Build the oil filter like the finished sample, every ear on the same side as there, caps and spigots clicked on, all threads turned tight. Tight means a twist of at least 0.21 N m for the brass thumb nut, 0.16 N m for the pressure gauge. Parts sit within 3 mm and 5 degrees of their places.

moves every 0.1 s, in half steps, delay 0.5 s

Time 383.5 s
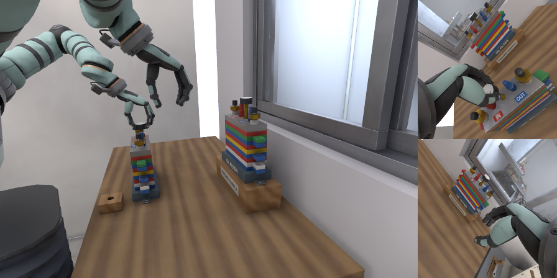C517 R478520380500600501590500544033t513516605i520562605m506562606e473473296 L444545439501600501403501475024t518478604i520444605m505440606e371475483

Lt496493499i500502500m500505499
Lt500501500i500499500m500499500
Lt499501500i500499500m500499500
Lt498502500i499499500m500499500
Lt498502500i499499500m500498500
Lt498506499i499496499m500495499
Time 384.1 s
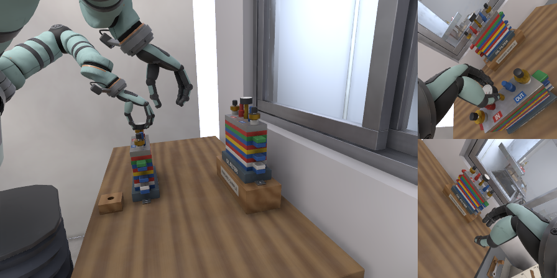C517 R478520380500600501590500544033t513516605i520562605m506562606e473473296 L444545439501600501403501476024t518479604i521444605m505440606e371475483

Lt496511500i499490500m500491499
Lt496509500i499489499m500494499
Lt497504500i500493500m500499500
Li500499500
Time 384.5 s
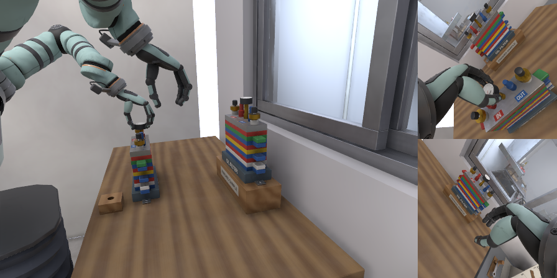C517 R478520380500600500590500544033t513516605i520562605m506562606e473473296 L443545440501600501403501476030t518482604i521441606m505437606e370475484

Lt499499500
hold
hold
L497478500499500501500
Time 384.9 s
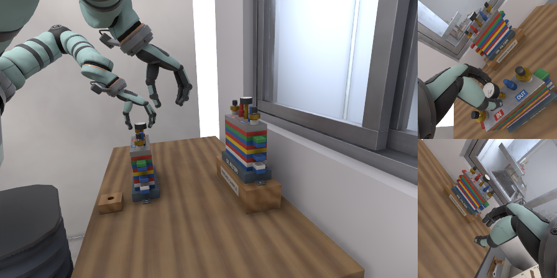C517 R478520381500600500590500544033t513516605i520562605m506562606e473473296 L443545440501600501403501476048t514491604i520430605m505430605e370475484

L494458503
L493436510
L492422523
L484428549
L479444572
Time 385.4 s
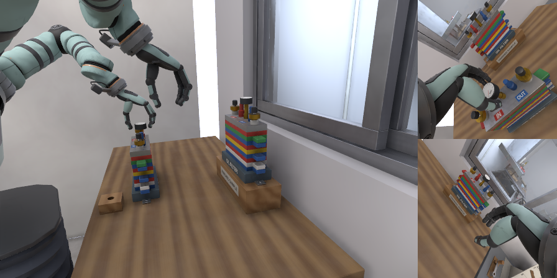C517 R478520380500600500590500544033t513516605i520562605m506562606e473473296 L443543440500600500403500476046t513490604i520431605m505431606e369474483

L476456581
L477462576
L483470559500500500500
L487478538
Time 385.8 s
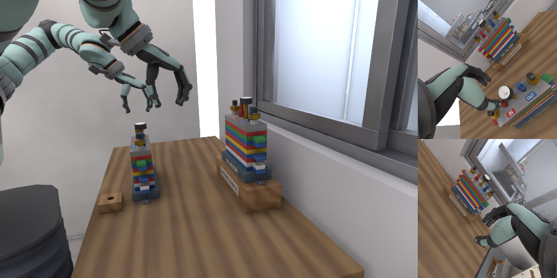C517 R478520380500600500590500544033t513516605i520562605m506562606e473473296 L442529446500600500403500476046t513490604i520431605m505431606e359470484

L493488516
L497494503
hold
hold
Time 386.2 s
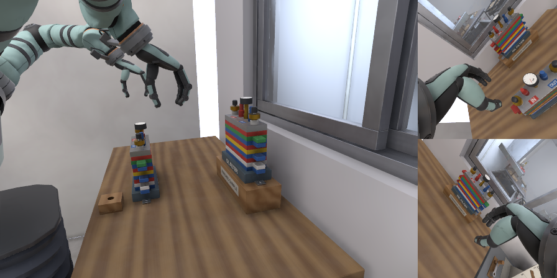C517 R477520381500600500590500544033t513516605i520562605m506562606e473473296 L437521462500600499403500476046t513490604i520431605m505431606e346473486

hold
hold
hold
hold
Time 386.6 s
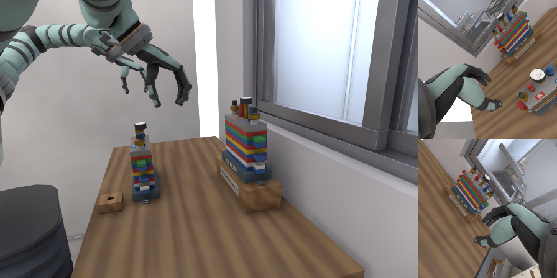C517 R478520380500600500590500544033t513516605i520562605m506562606e473473296 L436520465500600500403500476046t513490604i520431605m505431606e344474486

hold
hold
hold
hold
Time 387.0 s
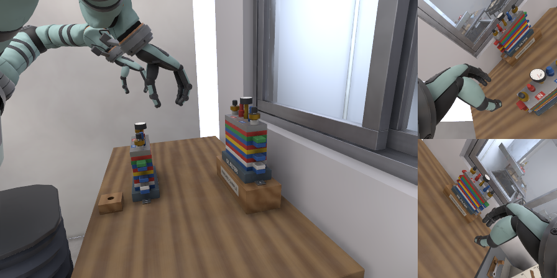C517 R478520381500600500590500544033t513516605i520562605m506562606e473473296 L436520465500600500403500476046t513490604i520431605m505431606e344474486

hold
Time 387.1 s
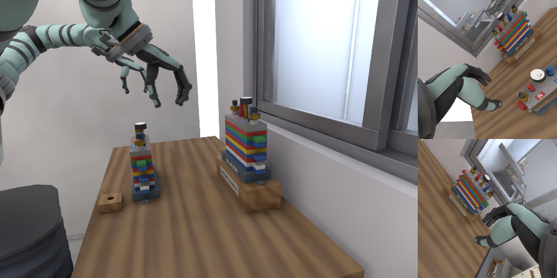C517 R478520381500600500590500544033t513516605i520562605m506562606e473473296 L436520465500600500403500476046t513490604i520431605m505431606e344474486

L499496499
done
